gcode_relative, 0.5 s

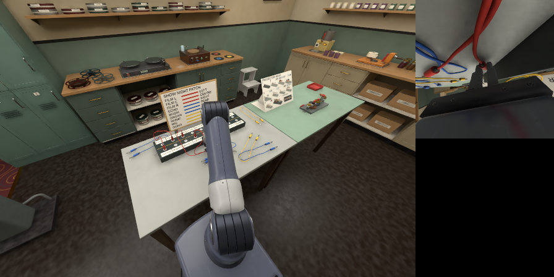R 566 -352 22, 29 -71 -64, 92 39 0, 13. Base. Head -31 45. Camera 11 110 762, 60 -37 -71, -52 -85 0

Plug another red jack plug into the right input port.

G91 G1 X-42.8 Y43.6 Z57.0 A12.3 B-12.9 C-17.5 S0.0
